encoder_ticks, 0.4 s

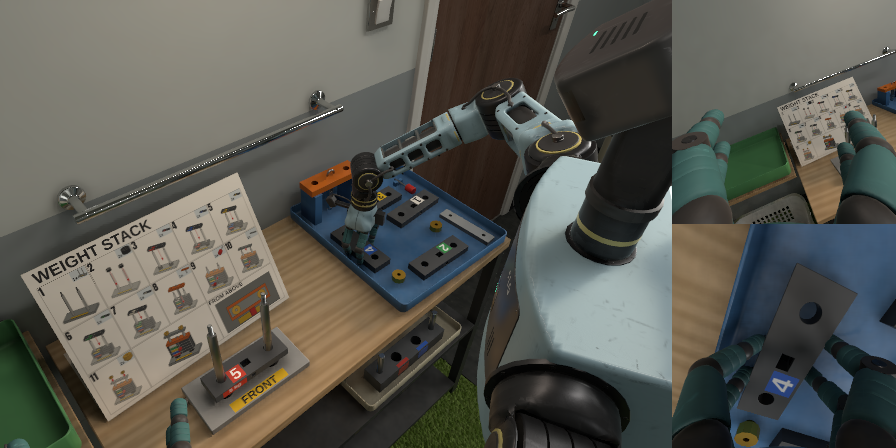R joints 67 73 -101 94 -100 58 -62, 413 -412 19, 1 0 -100, -8 -100 0, 51, tips 19 -24 130, 19 43 131, -19 26 131, -19 -41 131. L joints 4 20 45 129 -89 83 -142, 444 321 417, 77 -63 -7, -62 -72 -32, 112, tips 19 66 131, 19 -66 131, -19 -66 131, -19 66 131. Torso joints 682. Base. Camera 190 451 871, 24 -71 -66, -94 -34 3
2815,2882,902,3115,911,2706,1348,51,19,-24,130,19,43,131,-19,26,131,-19,-41,131,2095,2272,2562,3515,1035,2989,430,112,19,66,131,19,-66,131,-19,-66,131,-19,66,131,682,0,0,2048

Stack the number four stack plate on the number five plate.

2847,2924,924,3171,916,2760,1350,35,19,2,119,19,0,120,-19,-14,110,-19,0,120,2093,2271,2566,3515,1038,2991,429,112,19,66,131,19,-66,131,-19,-66,131,-19,66,131,682,0,0,2048
